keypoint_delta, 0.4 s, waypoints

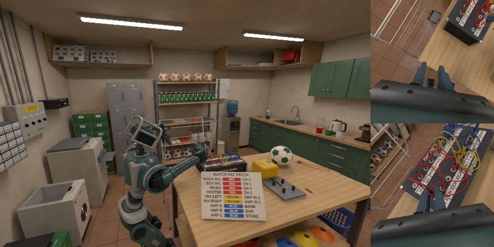R 188 654 1394, 38 71 59, 84 2 -55, 12. L -164 548 1430, 36 90 24, 56 0 -83, 30. Base. Camera 862, 0 23 97, 100 1 0

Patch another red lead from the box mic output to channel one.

R505528501512500492492500504 L500500500 B501500499
